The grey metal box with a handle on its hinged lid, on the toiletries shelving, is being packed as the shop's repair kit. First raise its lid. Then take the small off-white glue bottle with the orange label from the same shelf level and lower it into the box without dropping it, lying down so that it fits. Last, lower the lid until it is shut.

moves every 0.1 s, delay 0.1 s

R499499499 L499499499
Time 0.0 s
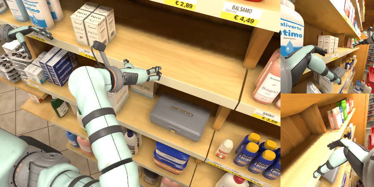C552 R500611364517545588596512475081t513490603i518589604m503590605e492615266 L409627405570545444428540443080t513510603i518411604m503411605e301658423

R497500499500500503500t500506501i500494501m500494500
R493503499501499509500t500511501i500489501m500488500
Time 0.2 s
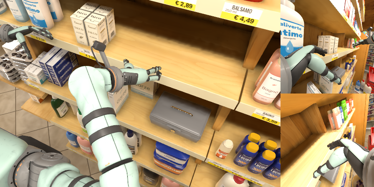C552 R500611364517545588596512475081t513490603i518589604m503589605e492615266 L409627405570545444428540443080t513510603i518411604m503411605e301658423

R487507500502498518500t500507502i500495501m500496500
R481511500502497527500t500520501i500488501m500493500
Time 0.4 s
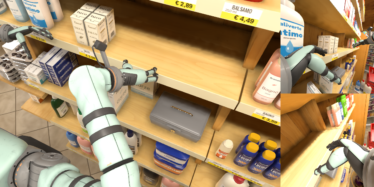C552 R498613364512545588595522476071t513497605i518581606m503582605e492616267 L409627405570545444428540443080t513510603i518411604m503411605e301658423

R476511498501497532500t500503500i500497500m500497500
R472511496500496535500t500499499m500496500
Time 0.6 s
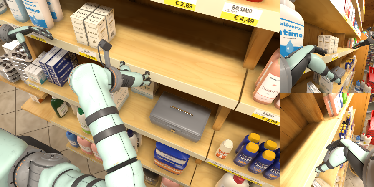C552 R493616364499545589588543479060t513505606i518576606m503580605e494617268 L409627405570545444428539443080t513510603i518411604m503411605e301658423

R471509494498495537500t500497500i500501500m500498500
R472508492497494537500t501516499i500489500m500492499
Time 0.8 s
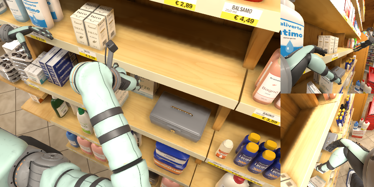C552 R486618364484543589573565481062t513503605i518576606m503578605e497620270 L409627405570545444428540443080t513510603i518411604m503411605e301658423

R475506489496494537500t500499499i500501499m500500499
R479505486495493537500t500505500i500496500m500498500
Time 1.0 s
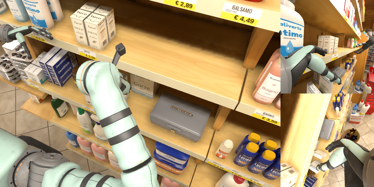C552 R480620362469538587553583482050t513510606i518571606m503574605e501626274 L409627405570545444428540443080t513510603i518411604m503411605e301658423

R483503484494492536500t500490499i500507499m500504500
R486502483494492536500
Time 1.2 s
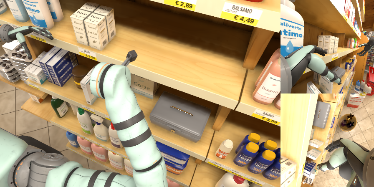C552 R475621359455531584529594481053t513508605i518573606m503575605e506635279 L409627405570545444428539443080t513510603i518411604m503411605e301658423

R490501483494492536500m500502500
R494502485493492536500i500502500
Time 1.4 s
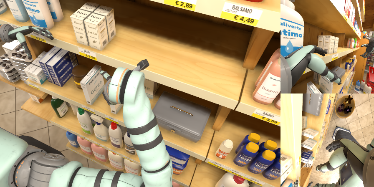C552 R473621355443520580503598478061t513503605i518577605m503577605e509644284 L409627405570545444428539443080t513510603i518411604m503411605e301658423

R499503487493492536500
R503504488493492536500
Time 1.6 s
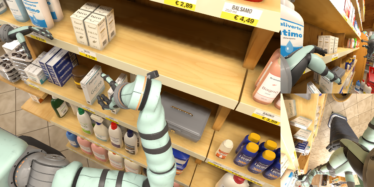C552 R472621352435506575478594473064t513501604i518578605m503577605e510654288 L409627405570545444428540443080t513510603i518411604m503411605e301658423

R506506490493492536500
R508508492493493536500
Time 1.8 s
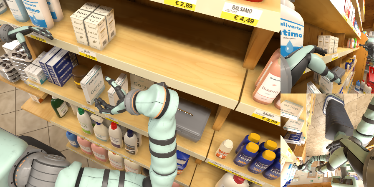C552 R473622349431491572455583466064t513501604i518578605m503577605e510666292 L409627405570545444428539443080t513510603i518411604m503411605e301658423

R510510494493494536500
R511512496492495536500
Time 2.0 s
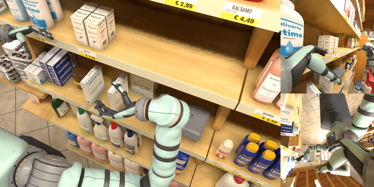C552 R475624347432475569435565460064t513501604i518578605m503577605e507678296 L409627405570545444428539443080t513510603i518411604m503411605e301658423

R511513497492495536500
R511514498492496535500
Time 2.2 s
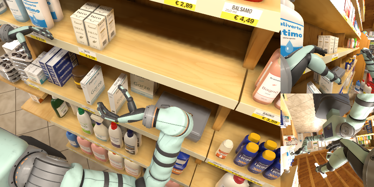C552 R478626347439461569422542454064t513501604i518578605m503577605e502689298 L409627405570545444428539443080t513510603i518411604m503411605e301658423

R512514499492497535500
R512514498491497535500
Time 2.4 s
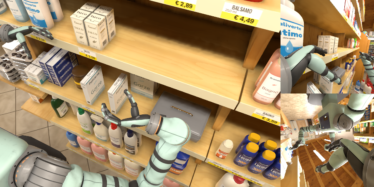C552 R482629347449450570415516450064t513501604i518578605m503577605e495700298 L409627405570545444428539443080t513510603i518411604m503411605e301658423

R512515497491497535500e459538496
R513514496491497536500e457534495
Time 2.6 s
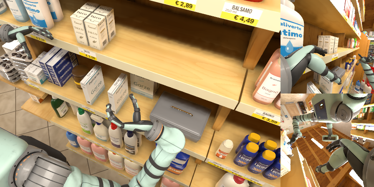C552 R485633346463442573415489448064t513501604i518578605m503577605e487709297 L409627405570545444428539443080t513510603i518411604m503411605e301658423

R514513495491497536500e457528491
R515513494492497535500
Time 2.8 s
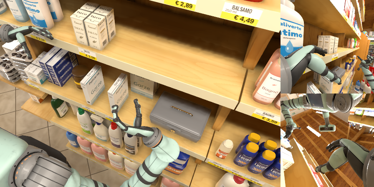C552 R489636346478439576424462448064t513501604i518578605m503577605e477717296 L409627405570545444428539443080t513510603i518411604m503411605e301658423

R517513493493497535500
R519513492493497536500
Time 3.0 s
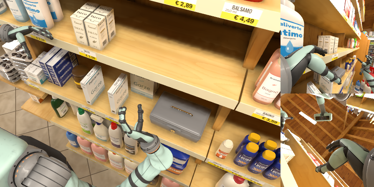C552 R493639344493440579438440449064t513501604i518578605m503577605e467722293 L409627405570545444428540443080t513510603i518411604m503411605e301658423

R521514491494497536500
R524516491494497536500e468506476
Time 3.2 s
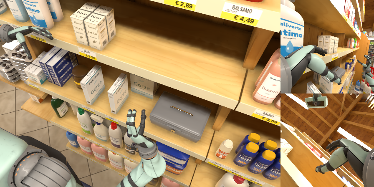C552 R498643343507444583459423451064t513501604i518578605m503577605e459726290 L409627405570545444428540443080t513510603i518411604m503411605e301658423

R525519492495498537500e471503476
R527523492496499537500
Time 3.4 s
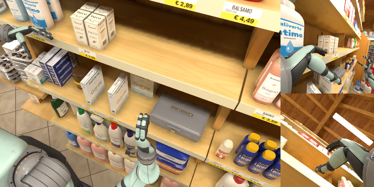C552 R504647341520452585483413454064t513501604i518578605m503577605e451727285 L409627405570545444428540443080t513510603i518411604m503411605e301658423

R528527494497499537500
R529531495498500537500 L499498499
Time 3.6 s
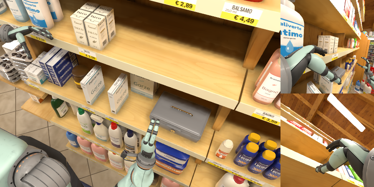C552 R511653339531461587510411456064t513501604i518578605m503577605e445728281 L409627405570545444428540443080t513510603i518411604m503411605e301658423

R530536496498502537500
R530541498499503537500
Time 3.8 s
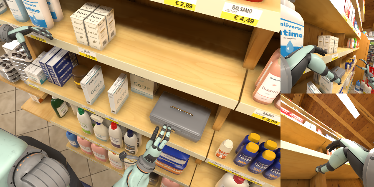C552 R518661339541472587535417457064t513501604i518578605m503577605e440728279 L409627405570545444428540443080t513510603i518411604m503411605e301658423

R528545502499503536500
R526547505499504534500
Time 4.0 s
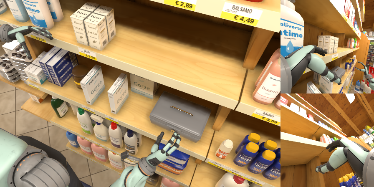C552 R526674339550489586560433456064t513501604i518578605m503577605e435728280 L409627405570545444428540443080t513510603i518411604m503411605e301658423

R523549509499504533500e493503519
R518550514500504532500e496503522
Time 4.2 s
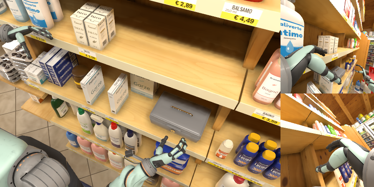C552 R531683340553498585571446455064t513501604i518578605m503577605e434729282 L409627405570545444428540443080t513510603i518411604m503411605e301658423

R512550520499503531500e500503519
R506550524499502530500e505502515
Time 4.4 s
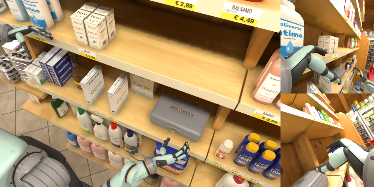C552 R535698345553514584583470453064t513501604i518578605m503577605e433729288 L409627405570545444428540443080t513510603i518411604m503411605e301658423

R501546526499501528500e509501510
R496542527498501525500e513500506
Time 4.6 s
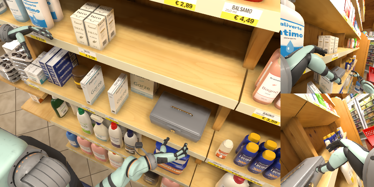C552 R535707350551523583586484452064t513501604i518578605m503577605e433730290 L409627405570545444428539443080t513510603i518411604m503411605e301658423

R495533521498501520500e513500502
R497521514499500514500e512499500
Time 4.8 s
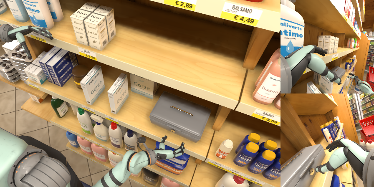C552 R534716356546532583587499451064t513501604i518578605m503577605e436730291 L409627405570545444428539443080t513510603i518411604m503411605e301658423

R498510508499500507500e509499499
R499503502499500503500
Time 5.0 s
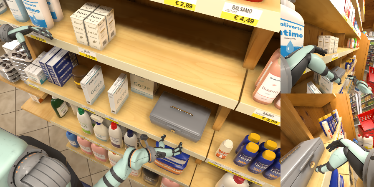C552 R534720359544536582587506451064t513501604i518578605m503577605e438730291 L409627405570545444428540443080t513510603i518411604m503411605e301658423

hold
hold
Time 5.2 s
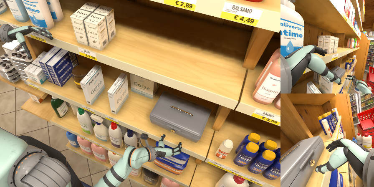C552 R533721359543538582587507451064t513501604i518578605m503577605e440729291 L409627405570545444428540443080t513510603i518411604m503411605e301658423

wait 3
R500497498
hold
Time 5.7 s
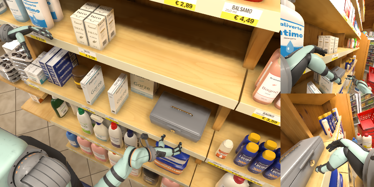C552 R533721359543538582587507451064t513501604i518578605m503577605e440729291 L409627405570545444428540443080t513510603i518411604m503411605e301658423

R499498498
hold
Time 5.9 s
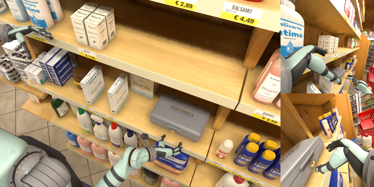C552 R534721359543538582587507451064t513501604i518578605m503577605e440729291 L409627405570545444428540443080t513510603i518411604m503411605e301658423

hold
R503500505e507500500
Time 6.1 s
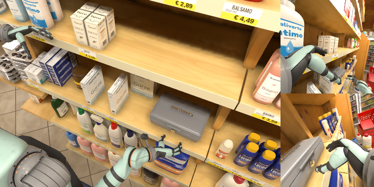C552 R533720358543538582587507451064t513501604i518578605m503577605e440729291 L409627405570545444428540443080t513510603i518411604m503411605e301658423

R506502512501500501500e515499501
R508503518502500502500e522497502
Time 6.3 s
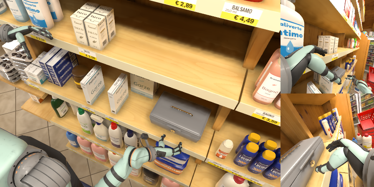C552 R534721360543537582587507451064t513501604i518578605m503577605e441729291 L409627405570545444428540443080t513510603i518411604m503411605e301658423

R510502522501500502500e526496504
R511501522e526495506
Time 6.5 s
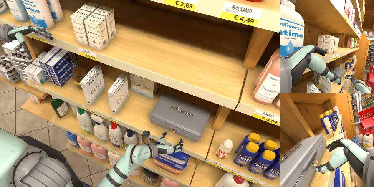C552 R536722364543537583587509451064t513501604i518578605m503577605e446729291 L409627405570545444428540443080t513510603i518411604m503411605e301658423

R511499521e520496512
R512498524e516496520
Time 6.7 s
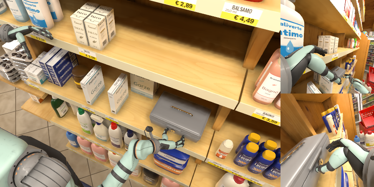C552 R539722370542537583587510451065t512500604i517578605m503577605e453727294 L409627405570545444428539443080t513510603i518411604m503411605e301658423

R515499531501499500500
R517499535
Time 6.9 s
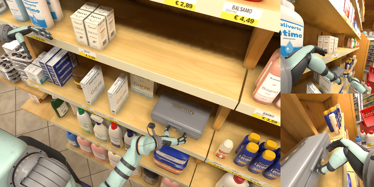C552 R542722375542537583587510452065t511500604i517578605m503577605e457726300 L408626404570545444428540443080t513510603i518411604m503411605e301658423

R518499537
R518499536
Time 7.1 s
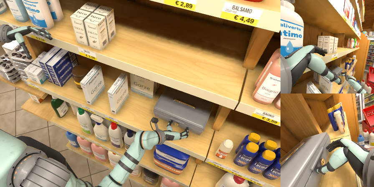C552 R545722380542536583587510452065t511500604i517579605m503577605e459726303 L408626405570545444428540443080t513510603i518411604m503411605e301658423

R517498534500499501500t503501500
R515498530t504502500i501499500
